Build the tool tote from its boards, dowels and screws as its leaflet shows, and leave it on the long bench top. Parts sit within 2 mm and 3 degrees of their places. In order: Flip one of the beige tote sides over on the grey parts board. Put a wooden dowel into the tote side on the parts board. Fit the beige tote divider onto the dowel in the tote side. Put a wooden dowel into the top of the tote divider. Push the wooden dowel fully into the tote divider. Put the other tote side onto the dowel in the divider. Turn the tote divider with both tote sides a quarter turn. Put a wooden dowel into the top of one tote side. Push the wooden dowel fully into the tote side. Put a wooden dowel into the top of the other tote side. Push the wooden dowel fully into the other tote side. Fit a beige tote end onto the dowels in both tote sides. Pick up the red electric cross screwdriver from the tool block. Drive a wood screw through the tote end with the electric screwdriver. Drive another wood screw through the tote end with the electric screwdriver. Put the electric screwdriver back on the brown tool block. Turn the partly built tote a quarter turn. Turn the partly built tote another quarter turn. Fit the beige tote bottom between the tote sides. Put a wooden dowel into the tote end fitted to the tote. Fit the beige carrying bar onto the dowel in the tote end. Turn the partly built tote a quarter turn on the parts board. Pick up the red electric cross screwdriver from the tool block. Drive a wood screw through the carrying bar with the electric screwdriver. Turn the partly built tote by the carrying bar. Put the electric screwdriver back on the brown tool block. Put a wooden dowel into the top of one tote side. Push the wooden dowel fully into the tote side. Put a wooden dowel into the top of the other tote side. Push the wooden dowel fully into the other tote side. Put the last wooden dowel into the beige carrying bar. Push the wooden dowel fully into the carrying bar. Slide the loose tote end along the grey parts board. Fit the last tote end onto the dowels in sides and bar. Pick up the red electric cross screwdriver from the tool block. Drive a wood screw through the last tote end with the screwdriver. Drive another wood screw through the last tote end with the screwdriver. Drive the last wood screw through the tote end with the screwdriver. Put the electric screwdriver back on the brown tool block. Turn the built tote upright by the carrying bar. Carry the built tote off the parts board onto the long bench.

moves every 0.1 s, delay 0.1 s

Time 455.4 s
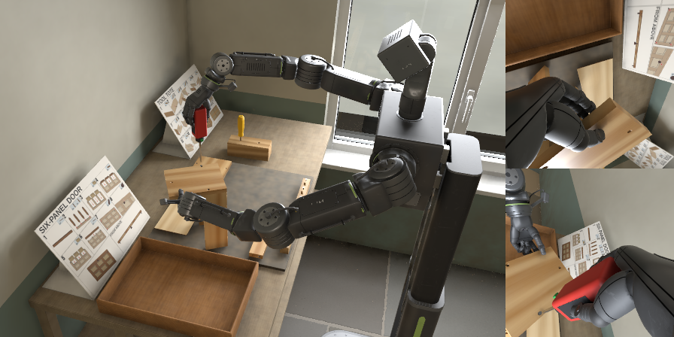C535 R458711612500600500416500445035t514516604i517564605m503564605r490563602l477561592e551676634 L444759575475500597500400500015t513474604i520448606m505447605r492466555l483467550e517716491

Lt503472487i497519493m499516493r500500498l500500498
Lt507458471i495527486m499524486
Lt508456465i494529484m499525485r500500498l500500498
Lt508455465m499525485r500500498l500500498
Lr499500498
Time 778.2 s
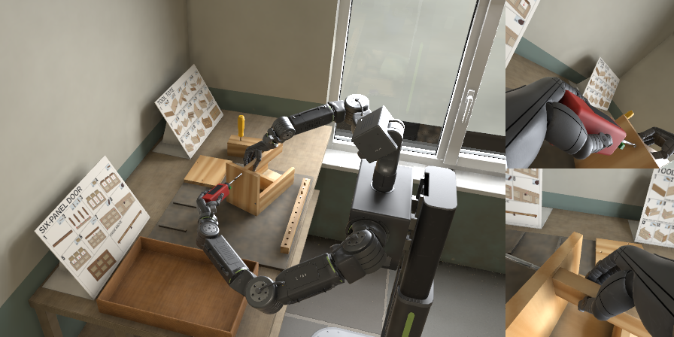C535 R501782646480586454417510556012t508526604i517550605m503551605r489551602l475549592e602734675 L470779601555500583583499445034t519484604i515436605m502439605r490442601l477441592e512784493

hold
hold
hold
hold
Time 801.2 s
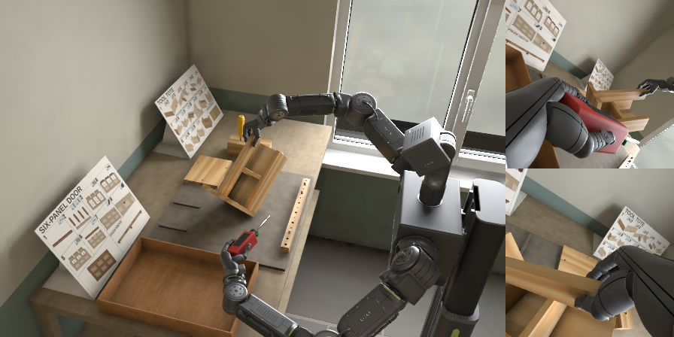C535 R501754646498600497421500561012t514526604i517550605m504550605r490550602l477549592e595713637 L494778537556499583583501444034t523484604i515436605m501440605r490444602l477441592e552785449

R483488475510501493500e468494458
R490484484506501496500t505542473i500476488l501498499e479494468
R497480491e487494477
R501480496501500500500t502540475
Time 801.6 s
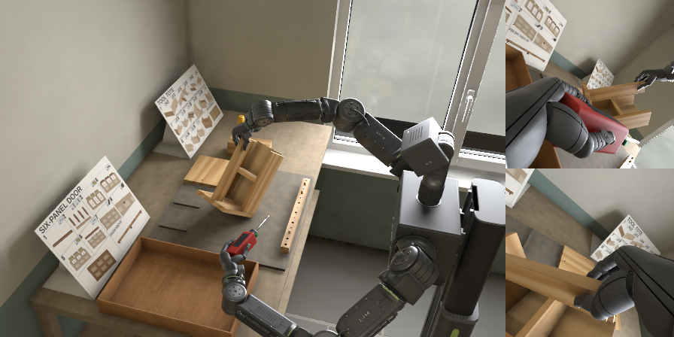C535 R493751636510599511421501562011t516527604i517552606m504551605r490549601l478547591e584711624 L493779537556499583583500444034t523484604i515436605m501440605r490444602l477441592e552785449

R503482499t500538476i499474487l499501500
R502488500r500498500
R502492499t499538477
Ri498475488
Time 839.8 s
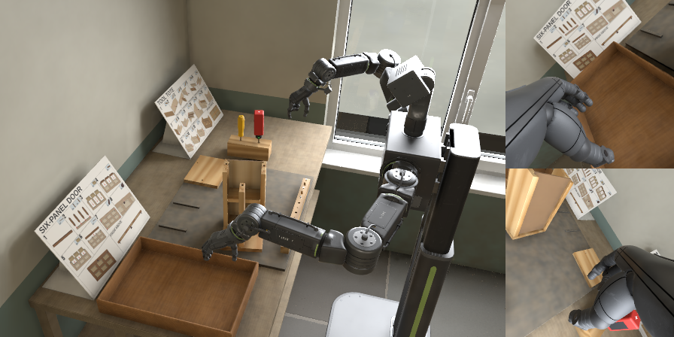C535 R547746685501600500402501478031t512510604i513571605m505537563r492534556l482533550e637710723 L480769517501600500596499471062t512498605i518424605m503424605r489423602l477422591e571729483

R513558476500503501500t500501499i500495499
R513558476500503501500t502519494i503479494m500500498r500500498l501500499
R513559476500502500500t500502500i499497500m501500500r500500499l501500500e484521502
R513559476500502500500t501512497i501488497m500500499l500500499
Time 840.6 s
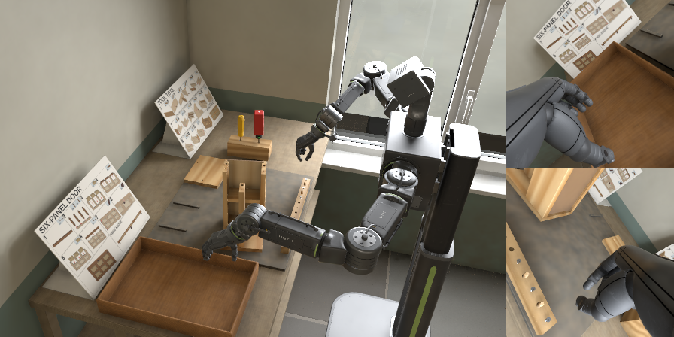C535 R555787668500600501401501484003t513528603i514551604m505537562r492534555l482533550e628723724 L480769517501600500596499471062t512498605i518424605m503424605r489423602l477422591e571729483

R506539491
R503528496500501500500e487512497
R502518499
R501509500
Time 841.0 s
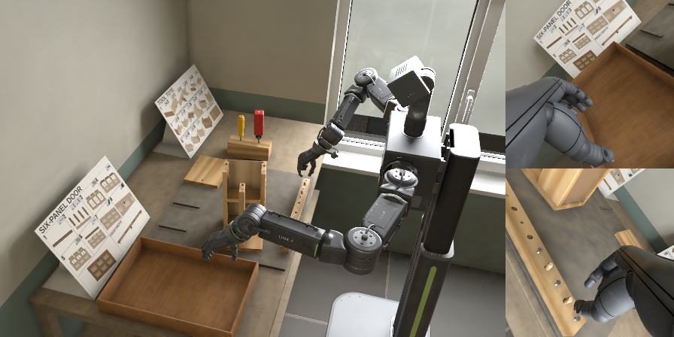C535 R557804664500600501401500486011t513523604i513555605m505537562r492534556l482533550e622730723 L480769517501600500596499471062t512498605i518424605m503424605r489423602l477422591e571729483

hold
hold
hold
R501501501
R501503501
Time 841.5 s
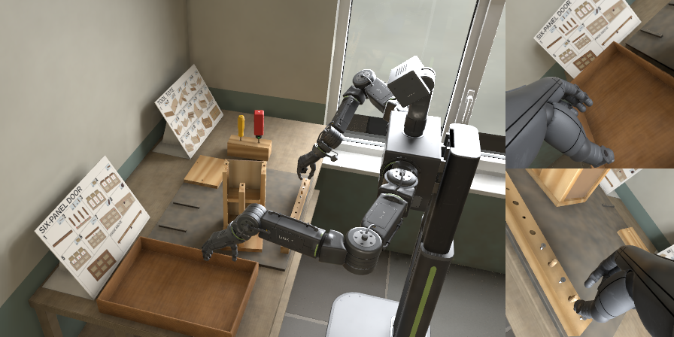C535 R557806664500600501401500486011t513523604i513555605m505537562r492534556l482533550e621731723 L480769517501600500596499471062t512498605i518424605m503424605r489423602l477422591e571729483

R501507501
R501509500
R502511500499499500500
R502511500
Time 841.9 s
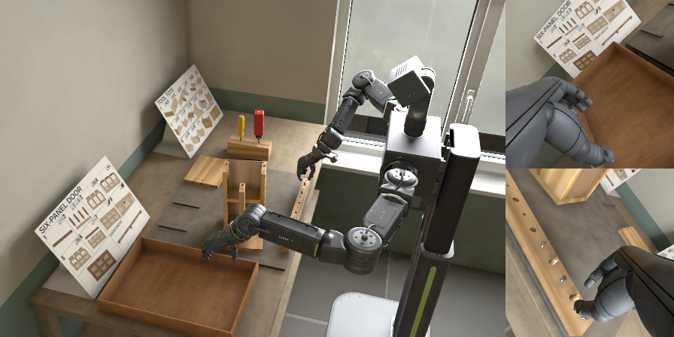C535 R557808664500600501401500486011t513523604i513555605m505537562r492534556l482533550e620732723 L480769517501600500596499471062t512498605i518424605m503424605r489423602l477422591e571729483

R502510501
R501507501
hold
hold
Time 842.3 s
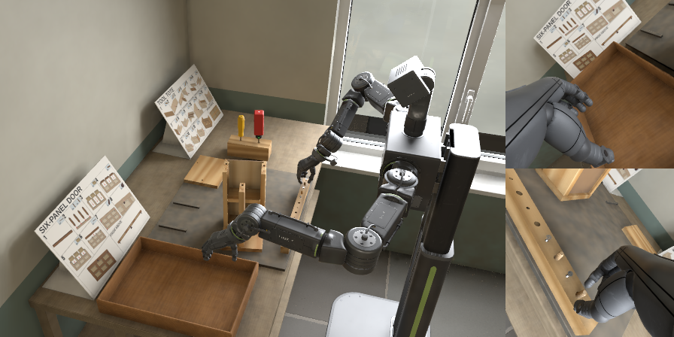C535 R557811664500600500401500485011t513523604i513555605m505537562r492534556l482533550e620734723 L480769517501600500596499471062t512498605i518424605m503424605r489423602l477422591e571729483

R501500500
Rt500503500i500499500
Rt500505500i500497501
Rt500505500
Rt500505500i500496500
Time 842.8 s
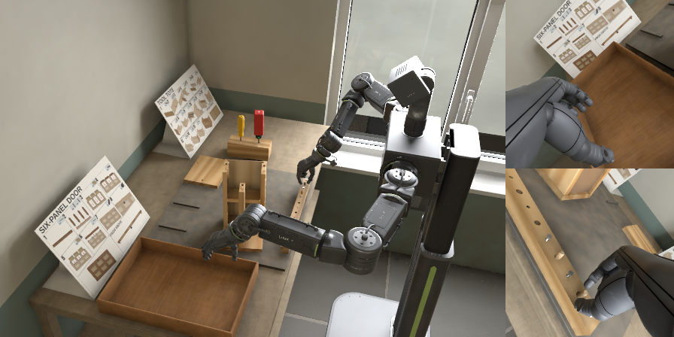C535 R557812664500600500401500485007t513526604i513554606m505537562r492534556l482533550e620734723 L480769517501600500596499471062t512498605i518424605m503424605r489423602l477422591e571729483

Rt500504500i501494500
Rt500504500i501494500
Rt500504500i501494500
Rt500502500
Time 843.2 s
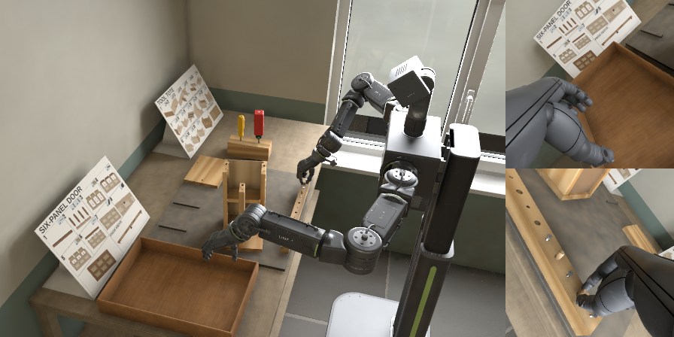C535 R557812664500600500401500485000t513530605i514549606m505537562r492534556l482533550e620734723 L480769517501600500596499471062t512498605i518424605m503424605r489423602l477422591e571729483

Rt501505498i501494498m500500499r500500499l500500499
Rt501508497i501492497m500500497r500500497l500500498
hold
Rt501509497i501491497m500500497l501500498
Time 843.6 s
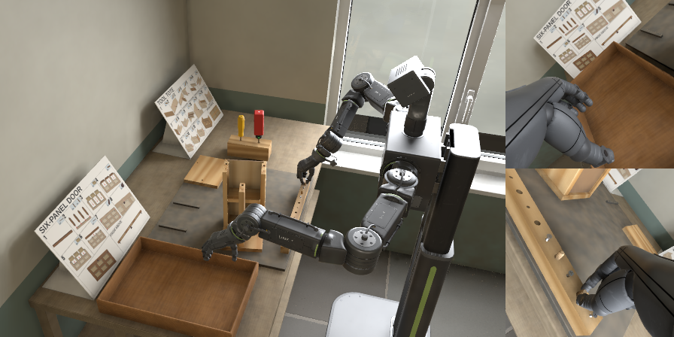C535 R557812664500600500401500485000t513531604i514547606m505537560r492534554l482533549e620734723 L480769517501600500596499471062t512498605i518424605m503424605r489423602l477422591e571729483

Rm500500497r500500498l501500498
Rr500500498
hold
Rm500500497r500500498l500500498
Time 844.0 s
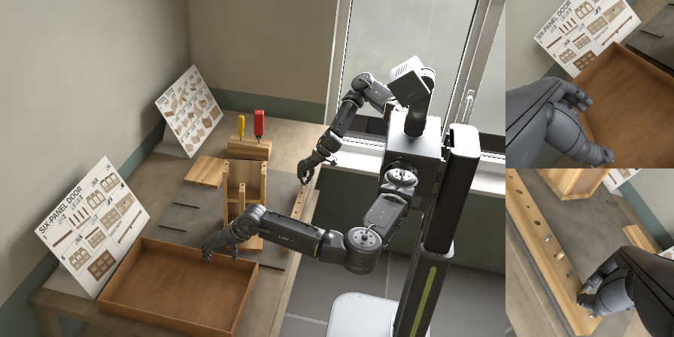C535 R557812664500600500401500485000t513531604i513547606m505537557r492534552l483533547e620734723 L480769517501600500596499471062t512498605i518424605m503424605r489423602l477422591e571729483

hold
hold
R501496500
R501492500t500508498r500501499l500501499
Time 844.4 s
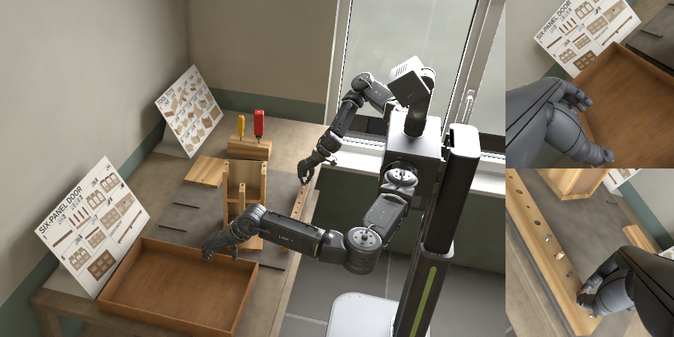C535 R557812664500600500401500485000t513531604i513547606m505537555r492533550l482533545e620734723 L480769517501600500596499471062t512498605i518424605m503424605r489423602l477422591e571729483

R501484500
R501476500
R499466500e506481502 Le499500502
R496458500t501509497r499501499l500501499e505477501
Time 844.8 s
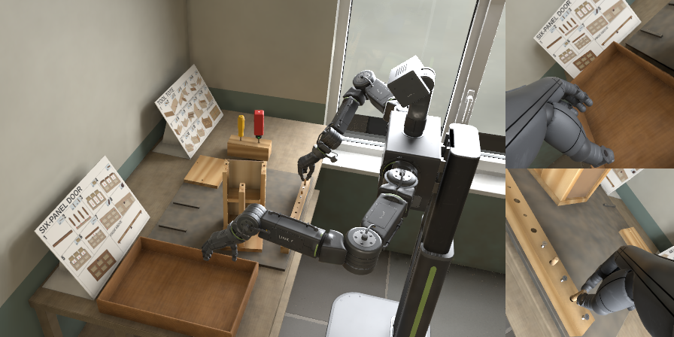C535 R557806664500600500401500485000t512531605i513547606m505537555r492534549l482534544e621732723 L480769517501600500596499471062t512498605i518424605m503424605r489423602l477422591e571729483

R492450499e503472500
R490444498e503472499
R489439497e501470497
R491436495e502469496
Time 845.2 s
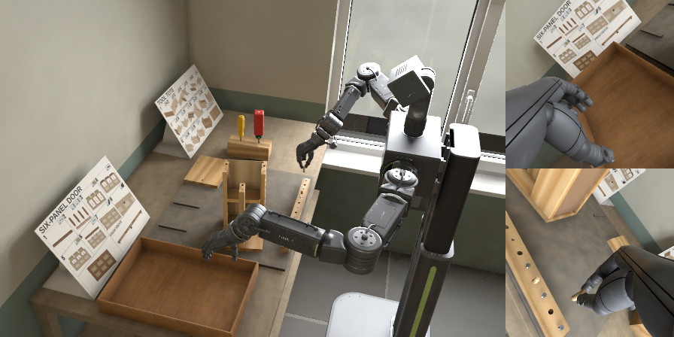C535 R554789663500600500401500485000t512531605i513547606m505537555r491535548l482535544e623723723 L480769517501600500596499471062t512498605i518424605m503424605r489423602l477422591e571729483

R493435494500499500500e502470495
R496435493e503471495
R496435493e502472494
R497435493e501472493
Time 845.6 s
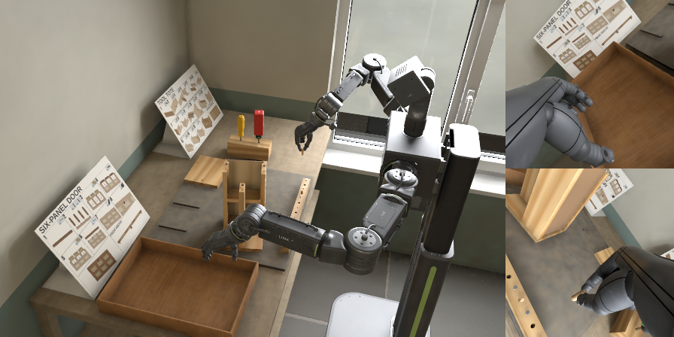C535 R552770662500600500401500485000t512531605i513547606m505537555r491535548l482535544e624713722 L480769517501600500596499471062t512498605i518424605m503424605r489423602l477422591e571729483

R495436493500499500500e499472491
R494437493e497472489
R487444490
R480454486500499500500
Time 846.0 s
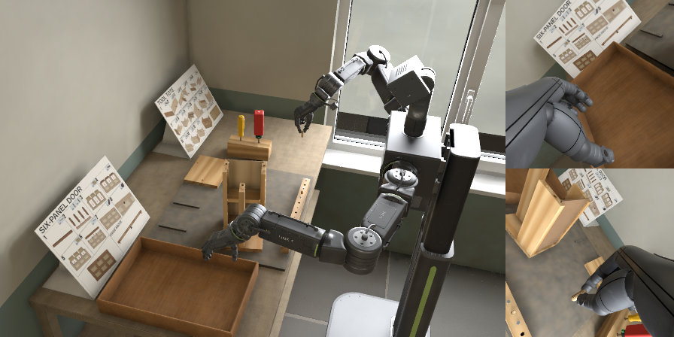C535 R549745659500600500401500484000t512531605i513547606m505537555r491535548l482535544e624703719 L480769517501600500596499471062t512498605i518424605m503424605r489423602l477422591e571729483

R468469480500498500500
R458482474500497501500
R450493470500497501500
R447498468500497501500e451489466
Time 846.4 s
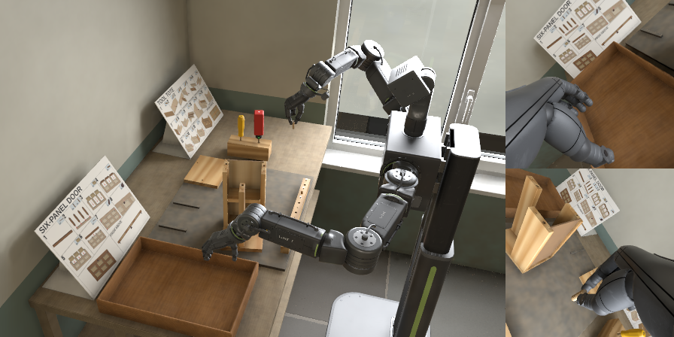C535 R538734652500600500402500481000t512531605i513547606m505537555r491535548l482535544e615695712 L480769517501600500596499471062t512498605i518424605m503424605r489423602l477422591e571729483

R446500467500496501500e451493462
R446500467500496501500e452497460
R445500466e453503458
R445500467499497502500e455507456
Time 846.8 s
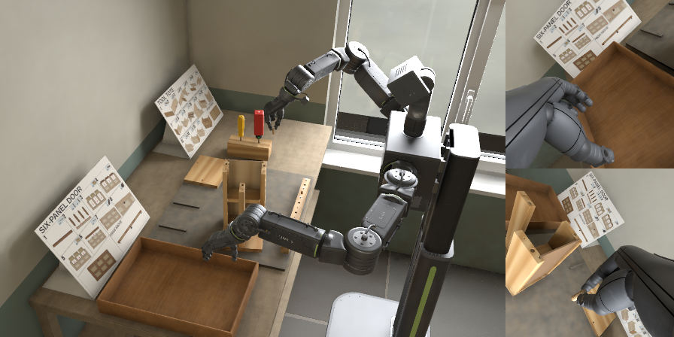C535 R519734640501600501403501477000t512531605i513547606m505537555r491535548l482535544e598692700 L480769517501600500596499471062t512498605i518424605m503424605r489423602l477422591e571729483

R445501467499497502500e457510452
R445502467500496502500
R446505468500497501500
R447509469500497501500
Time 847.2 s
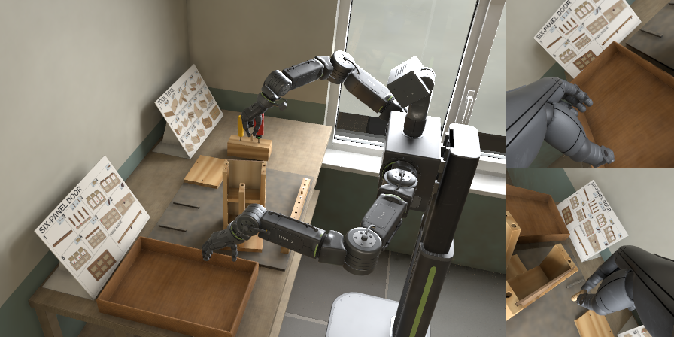C535 R501734630501600500404501473000t512531605i513547606m505537555r491535548l482535544e583695684 L479769517501600500596499471062t512498605i518424605m503424605r489423602l477422591e571729482

R453516472500497502500
R460522477
R472526484
R483526491500499501500e487528476
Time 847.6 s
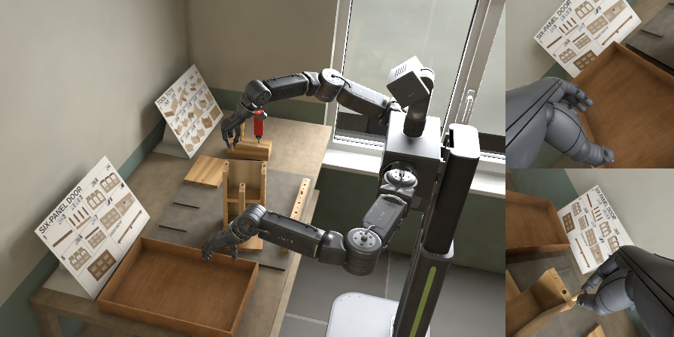C535 R483739619501600500405501469000t512531605i513547606m505537555r491535548l482535544e571703665 L479769517501600500596499471062t512498605i518424605m503424605r489423602l477422591e571729482

R493522497e491523490
R498517501e495518498
R501510502e497511500
hold
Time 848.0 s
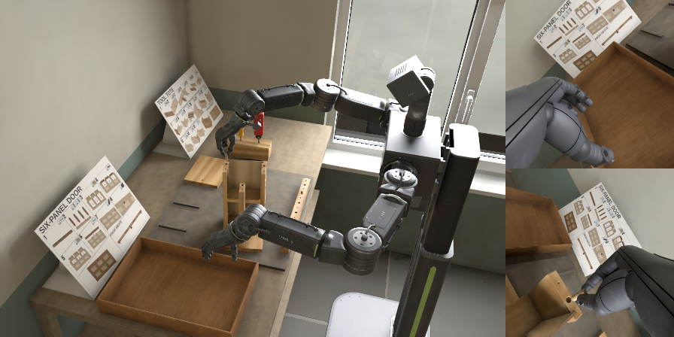C535 R479746617500600500405500469000t512531605i513547606m505537555r491535548l482535544e568711660 L480769517501600500596499471062t512498605i518424605m503424605r489423602l477422591e571729482

hold
hold
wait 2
Rt502509497
hold
